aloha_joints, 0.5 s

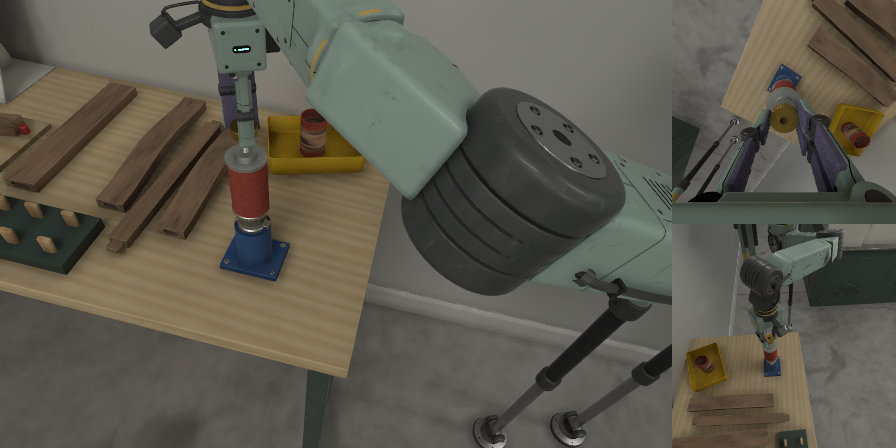R joints -13 111 84 75 71 100 -78, 737 -267 281, 0 0 -100, 21 -98 0, 33. Torso joints 618. Base. Camera 691 218 625, -12 -66 -74, -99 10 8
[-0.222, 1.939, 1.469, 1.314, 1.236, 1.753, -1.355, 0.27, 0.618, 0.000, 0.000, 0.000]

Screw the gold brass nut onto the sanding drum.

[-0.231, 1.919, 1.483, 1.343, 1.249, 1.728, -1.365, 0.00, 0.618, 0.000, 0.000, 0.000]
